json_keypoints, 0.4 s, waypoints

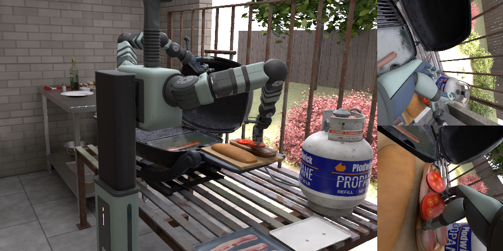R 517 -149 324, 0 1 -100, 61 79 1, 72, tips 12 -4 105, 18 80 106, 3 81 105, -10 76 102. L 466 116 658, 68 -73 1, -48 -43 77, 39, tips 12 -4 104, 13 -74 105, 6 -37 62, -8 -34 55. Base. Camera -683 -1174 772, 60 76 -24, 79 -61 2
{"right": {"points": [516.6, -150.3, 443.8, 488.8, -185.1, 323.2, 545.2, -112.1, 324.4], "thumb": [12.5, -4.2, 104.7], "index": [17.8, 80.3, 105.7], "middle": [3.3, 80.9, 105.2], "ring": [-10.4, 76.0, 101.8]}, "left": {"points": [384.3, 203.9, 657.0, 451.8, 103.3, 681.2, 480.1, 128.7, 635.8], "thumb": [12.4, -3.7, 104.5], "index": [12.7, -74.4, 105.1], "middle": [5.5, -36.7, 62.4], "ring": [-8.0, -33.8, 54.9]}, "base": [0.0, 0.0, 0.000]}

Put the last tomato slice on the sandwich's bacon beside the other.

{"right": {"points": [530.4, -151.2, 441.7, 501.6, -175.0, 321.3, 561.2, -125.8, 322.1], "thumb": [12.0, 1.0, 105.7], "index": [17.8, 77.5, 106.2], "middle": [3.3, 79.3, 105.3], "ring": [-10.3, 75.8, 101.9]}, "left": {"points": [384.3, 204.0, 657.0, 451.8, 103.4, 681.2, 480.1, 128.9, 635.8], "thumb": [12.1, -3.5, 104.9], "index": [12.6, -74.9, 104.7], "middle": [5.5, -36.7, 61.7], "ring": [-8.0, -33.8, 55.0]}, "base": [0.1, 0.2, 0.000]}
